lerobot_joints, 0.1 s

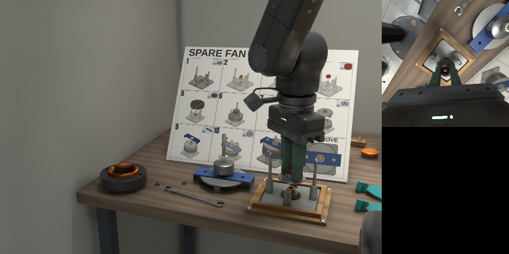R joints -57 39 114 1 27 -79, 305 257 65, 0 0 -100, 71 71 0, 21. Torso joints 527. Base. Camera -423 157 383, 88 37 -30, 38 -92 -2
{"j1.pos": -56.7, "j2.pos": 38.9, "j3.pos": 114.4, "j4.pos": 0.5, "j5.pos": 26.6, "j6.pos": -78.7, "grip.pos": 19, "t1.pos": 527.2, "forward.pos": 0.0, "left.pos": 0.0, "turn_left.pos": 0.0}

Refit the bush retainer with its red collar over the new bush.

{"j1.pos": -56.7, "j2.pos": 41.1, "j3.pos": 114.6, "j4.pos": 0.5, "j5.pos": 24.1, "j6.pos": -78.7, "grip.pos": 0, "t1.pos": 527.4, "forward.pos": 0.0, "left.pos": 0.0, "turn_left.pos": 0.0}
